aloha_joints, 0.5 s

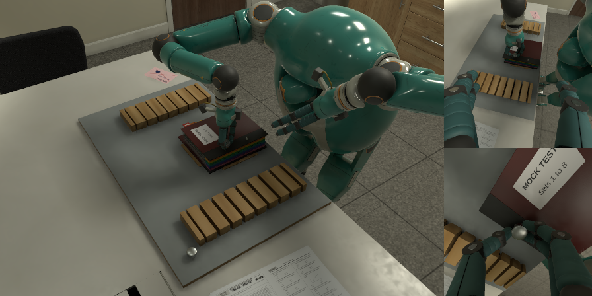R joints 89 52 -61 130 83 -98 -119, 358 -94 97, -1 0 -100, -82 -57 1, 15, tips 0 -17 144, 12 15 146, -12 15 146. L joints 89 111 -41 137 -33 55 -130, 325 145 328, 5 -71 -70, -100 -6 -1, 126, tips 0 75 145, 12 -74 147, -12 -74 147. Torso joints 407. Base. Camera 983 644 947, -47 -57 -67, -77 64 0
[1.553, 1.938, -0.718, 2.390, -0.585, 0.961, -2.267, 1.00, 0.000, 0.075, 0.145, 0.012, -0.074, 0.147, -0.012, -0.074, 0.147, 1.552, 0.909, -1.063, 2.266, 1.445, -1.707, -2.085, 0.12, 0.000, -0.017, 0.144, 0.012, 0.015, 0.146, -0.012, 0.015, 0.146, 0.407, 0.000, 0.000, 0.000]

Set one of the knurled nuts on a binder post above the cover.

[1.552, 1.940, -0.718, 2.390, -0.583, 0.961, -2.269, 1.00, 0.000, 0.075, 0.145, 0.012, -0.074, 0.147, -0.012, -0.074, 0.147, 1.509, 0.891, -1.026, 2.268, 1.419, -1.736, -1.242, 0.00, 0.000, 0.010, 0.130, 0.012, -0.007, 0.136, -0.012, -0.007, 0.136, 0.407, 0.000, 0.000, 0.000]
